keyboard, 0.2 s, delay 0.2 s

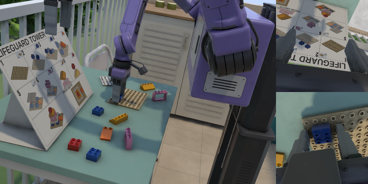R -7 490 1050, 0 100 0, 26 0 96, 53. L -190 191 803, 0 100 0, -12 0 -99, 94. Base. Camera 515, 6 40 91, 99 -14 0

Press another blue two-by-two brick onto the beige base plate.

R> a18 r15 s33 e2
